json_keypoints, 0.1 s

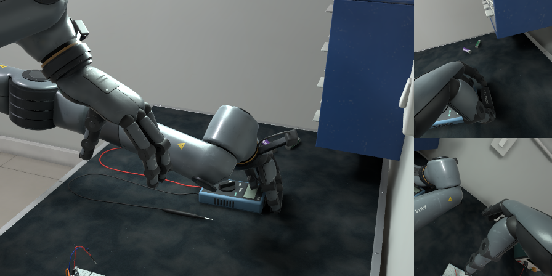R 624 96 219, 0 0 -100, 100 0 0, 96, tips 17 -13 122, 29 106 124, 6 107 125, -18 107 121. L 783 376 25, 36 6 -93, 27 -96 5, 34, tips 17 -12 124, 27 -80 125, 6 -44 74, -13 -40 66. Camera 934 -429 559, -30 84 -45, 94 34 1
{"right": {"points": [623.8, 95.9, 339.5, 565.8, 96.0, 219.5, 681.8, 96.0, 219.5], "thumb": [16.8, -12.7, 121.9], "index": [29.1, 105.9, 123.5], "middle": [5.6, 107.0, 124.6], "ring": [-18.0, 106.8, 121.1]}, "left": {"points": [740.1, 368.9, 137.3, 790.4, 349.8, 26.6, 775.8, 401.5, 24.2], "thumb": [17.0, -11.8, 123.6], "index": [26.6, -80.4, 124.8], "middle": [5.6, -43.8, 74.4], "ring": [-13.1, -40.1, 66.3]}}

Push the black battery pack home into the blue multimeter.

{"right": {"points": [624.0, 96.2, 339.0, 566.0, 96.2, 219.0, 682.0, 96.3, 219.0]}, "left": {"points": [740.1, 369.4, 136.7, 790.2, 349.9, 26.1, 775.7, 401.6, 23.5], "thumb": [17.5, -11.5, 123.6], "index": [27.0, -80.6, 124.8], "middle": [5.6, -43.8, 74.6], "ring": [-13.3, -40.1, 66.3]}}
